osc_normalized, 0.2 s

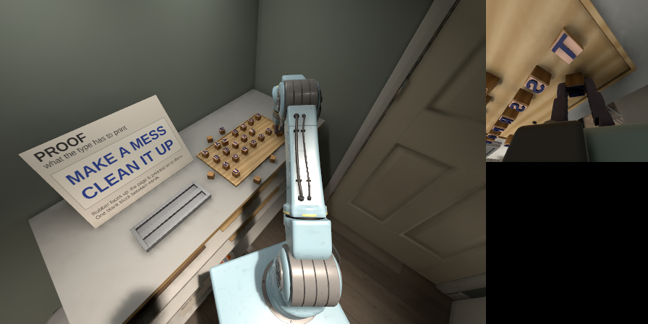R 660 -230 36, -1 0 -100, -11 -99 0, 25. Head -18 49. Camera 14 160 645, 63 -21 -75, -31 -95 0

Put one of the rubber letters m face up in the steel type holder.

[0.002, 0.004, 0.104, 0.000, 0.000, -0.014, 1.00, 0.000, 0.000]
